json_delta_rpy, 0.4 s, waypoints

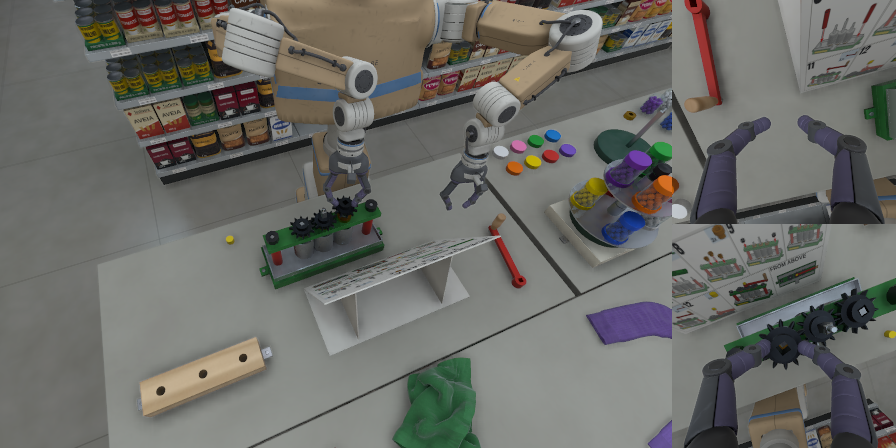R 371 -75 220, 25 -7 -97, -22 -98 2, 30, tips 0 -22 145, 0 24 147. L 386 249 146, 19 -1 -98, -4 -100 1, 31, tips 0 24 146, 0 -23 146. Base. Camera 885 -230 944, -52 14 -84, 20 98 3

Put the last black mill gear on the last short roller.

{"right": {"position": {"x": -0.6, "y": 0.3, "z": -2.5}, "rotation": {"roll": 0.0, "pitch": 0.1, "yaw": 0.0}, "grip": 0.12, "thumb": {"thumb_x": 0.0, "thumb_y": 18.8, "thumb_z": -7.3}, "index": {"index_x": 0.0, "index_y": -28.6, "index_z": -12.6}}, "left": {"position": {"x": 0.3, "y": 0.1, "z": -0.1}, "rotation": {"roll": 0.1, "pitch": 0.0, "yaw": 0.0}, "thumb": {"thumb_x": 0.0, "thumb_y": 0.3, "thumb_z": 0.1}, "index": {"index_x": 0.0, "index_y": -0.4, "index_z": 0.1}}, "base": {"forward": 0.0, "left": 0.1, "turn_left": 0.0}}
